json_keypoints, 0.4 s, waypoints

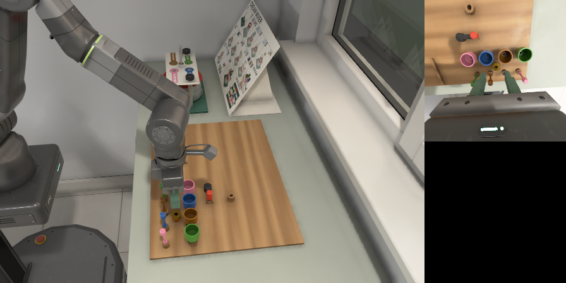R 525 -192 103, 0 1 -100, -1 -100 -1, 42. Base. Camera 541 -761 773, 10 74 -66, 99 -12 0
{"arm": {"points": [524.4, -192.8, 222.5, 524.9, -160.7, 102.8, 524.4, -222.4, 102.2]}, "base": [0.0, 0.0, 0.000]}

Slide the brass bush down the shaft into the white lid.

{"arm": {"points": [522.8, -197.1, 210.8, 523.2, -166.2, 90.8, 522.9, -227.9, 90.8]}, "base": [-0.1, 0.0, 0.000]}
